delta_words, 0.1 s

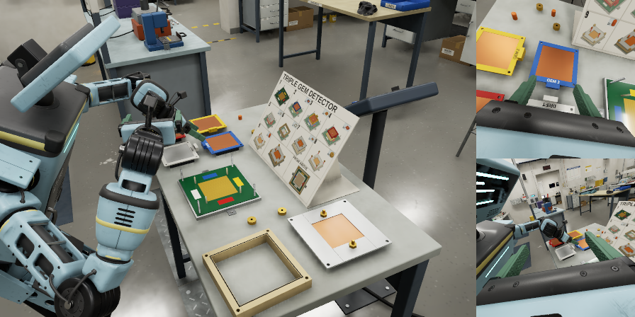R -229 414 841, -10 10 99, 100 1 10, 110. L -181 669 1216, 65 71 27, 39 1 -92, 73. Base. Camera 749, -3 54 84, 100 5 0

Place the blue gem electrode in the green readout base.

R right 0 L down 5 tipaway 0 close 21
